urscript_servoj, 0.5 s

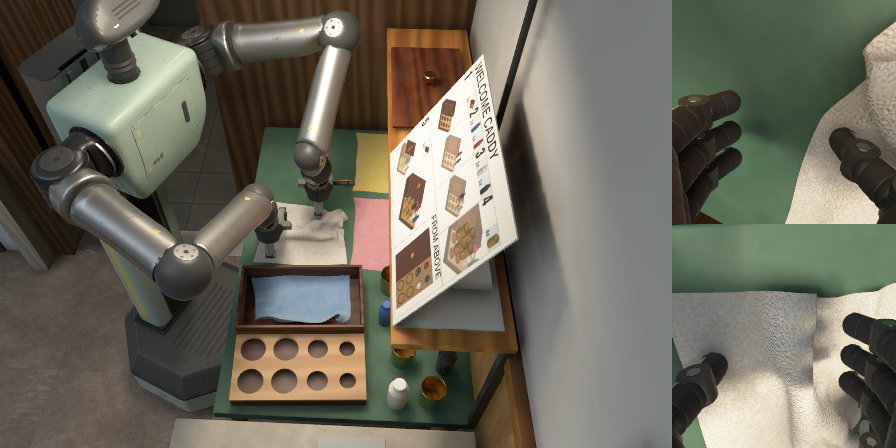R joints 92 18 -111 119 -49 -2 74, 339 62 837, -15 36 -92, -37 84 39, 79, tips 0 -49 145, 23 47 147, 0 47 147, -23 47 147. L joints 109 20 -135 118 -70 9 -67, 384 242 835, -17 37 -91, 36 -84 -41, 61, tips 0 41 145, 23 -37 146, 0 -38 147, -23 -38 147. Torso joints 704. Base. Camera 908 -696 2065, -28 55 -78, 89 45 0
servoj([1.6041, 0.3084, -1.9407, 2.0697, -0.8503, -0.0393, 1.2837]) # right
rq_move(96) # right
set_thumb([0.000, -0.049, 0.145]) # right
set_index([0.023, 0.047, 0.147]) # right
set_middle([0.000, 0.047, 0.147]) # right
set_ring([-0.023, 0.047, 0.147]) # right
servoj([1.9098, 0.3516, -2.3623, 2.0671, -1.2236, 0.1647, -1.1770]) # left
rq_move(131) # left
set_thumb([0.000, 0.041, 0.145]) # left
set_index([0.023, -0.037, 0.146]) # left
set_middle([0.000, -0.038, 0.147]) # left
set_ring([-0.023, -0.038, 0.147]) # left
set_torso([0.704])
set_base([0.000, 0.000, 0.0000])

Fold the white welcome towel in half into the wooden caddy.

servoj([1.5997, 0.3125, -1.9426, 2.0691, -0.8457, -0.0398, 1.2797]) # right
rq_move(90) # right
set_thumb([0.000, -0.052, 0.145]) # right
set_index([0.023, 0.048, 0.147]) # right
set_middle([0.000, 0.048, 0.147]) # right
servoj([1.9183, 0.3956, -2.3919, 2.1024, -1.2268, 0.1364, -1.1921]) # left
rq_move(140) # left
set_thumb([0.000, 0.037, 0.144]) # left
set_middle([0.000, -0.037, 0.147]) # left
set_base([0.000, 0.000, 0.0003])
